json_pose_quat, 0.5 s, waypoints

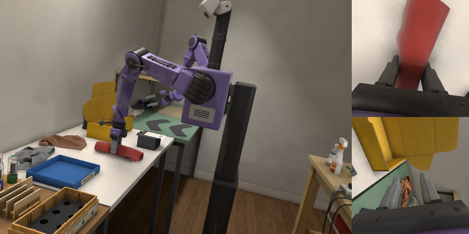R 468 -424 225, 91 1 -40, 40 0 91, 40. L 464 27 25, 0 0 -100, 6 -100 0, 46. Base. Camera -79 1309 554, 19 -96 -22, -96 -23 17
{"right": {"position": [0.468, -0.424, 0.225], "rotation": [0.384, 0.592, 0.593, 0.389], "gripper": 0.040}, "left": {"position": [0.464, 0.027, 0.025], "rotation": [0.001, 0.999, 0.032, 0.001], "gripper": 0.046}, "base": [0.000, 0.000, 0.000]}

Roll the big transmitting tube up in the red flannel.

{"right": {"position": [0.470, -0.423, 0.225], "rotation": [0.383, 0.592, 0.592, 0.390]}, "left": {"position": [0.464, 0.027, 0.024], "rotation": [0.001, 0.999, 0.033, 0.000], "gripper": 0.058}, "base": [-0.001, 0.000, 0.000]}
